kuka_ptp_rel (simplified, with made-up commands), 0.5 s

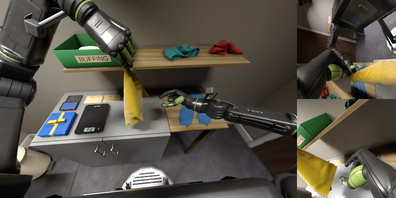R joints 69 74 -92 128 -10 -3 161, 415 -104 1009, -2 95 -30, 100 2 -1, 19, tips 15 23 125, 15 71 126, 6 43 74, -10 40 66, -22 39 60. L joints 93 28 -49 92 126 -95 -73, 391 35 1215, 27 -38 -88, 80 60 -1, 0, tips 6 -47 124, 19 -42 122, 6 -47 63, -10 -43 56, -22 -42 51. Torso joints 413. Base. Camera 101 -7 1380, 67 -5 -74, -8 -100 0

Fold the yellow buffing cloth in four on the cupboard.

R: GRIP(19.0)
L: PTP_REL {A1 0.19, A2 -2.06, A3 0.07, A4 -2.45, A5 1.26, A6 -3.67, A7 -4.19}
